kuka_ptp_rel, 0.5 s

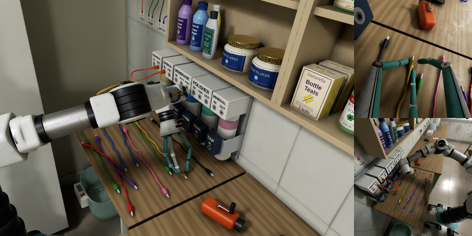R joints 113 20 -130 68 -89 94 54, 641 -280 22, -3 -63 -78, -98 18 -10, 30, tips 0 -22 199, 19 11 199, -17 11 199. Torso joints 286. Base. Camera 126 -899 780, 51 67 -54, 82 -57 8

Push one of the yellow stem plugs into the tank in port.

PTP_REL {A1 -1.29, A2 0.07, A3 -0.15, A4 -0.47, A5 -0.45, A6 -0.83, A7 0.43}
GRIP(16.7)
SET_thumb({thumb_x 0.0, thumb_y 34.2, thumb_z -14.6})
SET_index({index_x -40.0, index_y -23.5, index_z -20.4})
SET_middle({middle_x 38.1, middle_y -22.9, middle_z -18.9})
